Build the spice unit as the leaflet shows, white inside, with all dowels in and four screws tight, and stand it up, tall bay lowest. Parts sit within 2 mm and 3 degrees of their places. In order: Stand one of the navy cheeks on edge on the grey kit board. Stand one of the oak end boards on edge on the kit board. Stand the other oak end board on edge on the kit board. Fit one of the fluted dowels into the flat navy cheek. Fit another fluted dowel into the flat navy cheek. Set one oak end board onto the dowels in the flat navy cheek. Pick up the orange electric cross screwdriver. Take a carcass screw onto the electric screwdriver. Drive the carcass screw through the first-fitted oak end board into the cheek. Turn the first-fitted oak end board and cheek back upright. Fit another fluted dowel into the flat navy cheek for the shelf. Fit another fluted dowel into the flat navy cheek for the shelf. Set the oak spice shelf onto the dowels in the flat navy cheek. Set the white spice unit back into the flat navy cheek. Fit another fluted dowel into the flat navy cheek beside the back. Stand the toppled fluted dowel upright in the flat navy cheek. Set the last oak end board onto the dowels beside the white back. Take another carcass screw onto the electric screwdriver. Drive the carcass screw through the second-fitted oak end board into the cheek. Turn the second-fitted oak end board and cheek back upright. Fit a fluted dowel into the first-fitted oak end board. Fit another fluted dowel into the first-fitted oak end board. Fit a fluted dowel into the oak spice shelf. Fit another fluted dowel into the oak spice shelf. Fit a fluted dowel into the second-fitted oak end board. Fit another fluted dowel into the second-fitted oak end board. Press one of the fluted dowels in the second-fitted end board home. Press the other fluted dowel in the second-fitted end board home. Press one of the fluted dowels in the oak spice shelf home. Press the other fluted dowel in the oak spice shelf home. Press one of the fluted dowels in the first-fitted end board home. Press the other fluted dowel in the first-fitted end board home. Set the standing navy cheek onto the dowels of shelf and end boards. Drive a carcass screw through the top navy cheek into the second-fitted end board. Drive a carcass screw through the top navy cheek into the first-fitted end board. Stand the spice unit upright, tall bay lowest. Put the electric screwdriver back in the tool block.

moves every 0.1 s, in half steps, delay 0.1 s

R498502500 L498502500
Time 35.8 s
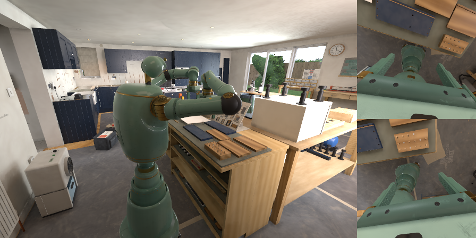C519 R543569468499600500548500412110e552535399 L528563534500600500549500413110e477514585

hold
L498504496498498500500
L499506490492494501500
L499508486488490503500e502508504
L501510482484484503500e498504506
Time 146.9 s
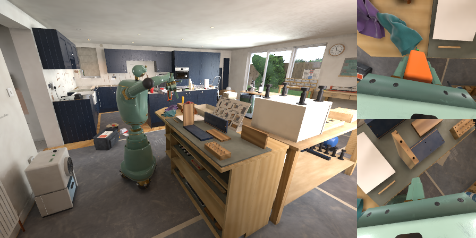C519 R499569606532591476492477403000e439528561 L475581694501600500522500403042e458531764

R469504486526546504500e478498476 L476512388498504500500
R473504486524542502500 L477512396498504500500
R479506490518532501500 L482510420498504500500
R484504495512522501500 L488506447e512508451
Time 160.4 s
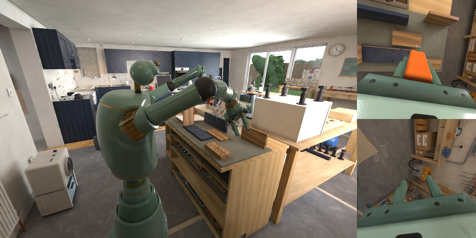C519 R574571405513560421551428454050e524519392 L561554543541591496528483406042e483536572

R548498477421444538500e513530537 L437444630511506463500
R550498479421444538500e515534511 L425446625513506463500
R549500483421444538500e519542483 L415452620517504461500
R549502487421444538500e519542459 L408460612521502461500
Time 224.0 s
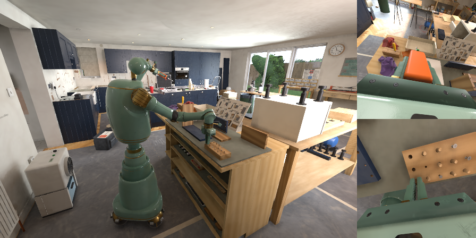C519 R552631495500600500541500409006e492589532 L459520702579549537541503409042e373551677

R497440538
R495440564
R494452590e477478540
R494468610e469516520
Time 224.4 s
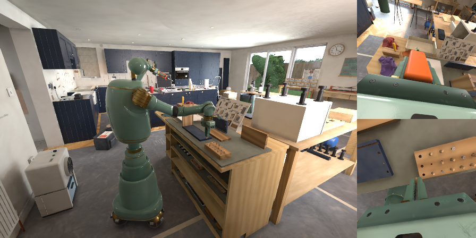C519 R552619503500600500541500409006e492581539 L459520702579549537541503409042e373551677

R493488620e470538500
R493502624e474534496
R493510624e482522499
R493516622e488512501
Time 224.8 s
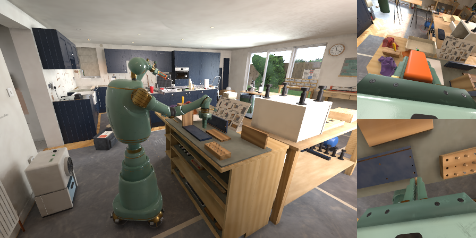C519 R551614529500600499541499409006e485586542 L459520702579549537541503409042e373551677

R494534616e492512497
R495550602502500500500e497514492
R495562576
R496564552
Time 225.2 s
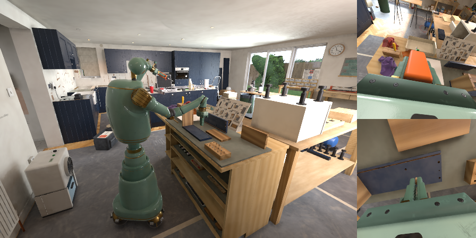C519 R550620554499600499541499409006e484588541 L459520702579549537541502409042e373551677

R498552524
R498536506
R498520500
hold
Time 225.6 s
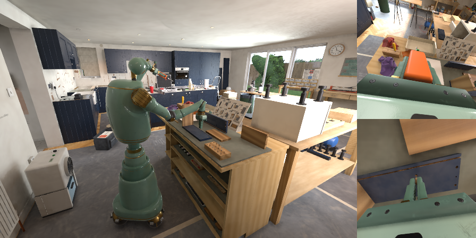C519 R550630561500600499541499409006e484592538 L459520702579549537541502409042e373551677

hold
R500504498
hold
R500508498
R498512498
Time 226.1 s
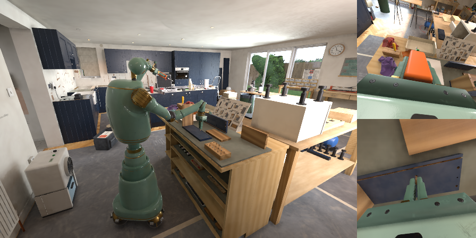C519 R550630561500600500541500409006e484592538 L459520702579549537541502409042e373551677

R498516498
R498516498
R500518498
R500518498
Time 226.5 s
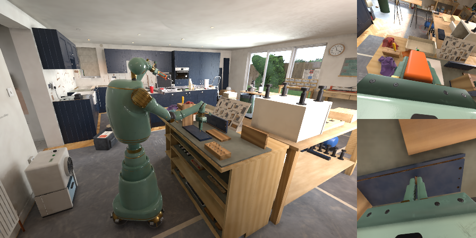C519 R550633561500600499541500409006e484593537 L459520702579549537541502409042e373551677

R500520498
R498520498
R500520496
R498520498
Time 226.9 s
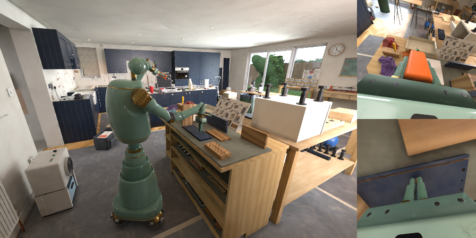C519 R550636561500600500541500409006e484594536 L459520702579549537541502409042e373551677

R500518498
R500514498500500502515
R500508498500500500513
hold
